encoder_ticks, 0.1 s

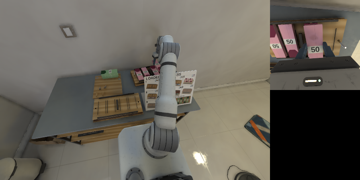R joints 18 58 54 0 68 -27, 740 -224 150, 0 1 -100, 15 -99 -1, 50. Torso joints 482. Base. Head -10 53. Camera -3 137 755, 59 -11 -80, -18 -98 0
2257,2711,2665,2052,2818,1742,50,482,0,0,2048,1932,2653

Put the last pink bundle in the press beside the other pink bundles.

2297,2777,2580,2047,2830,1732,48,482,0,0,2048,1932,2653
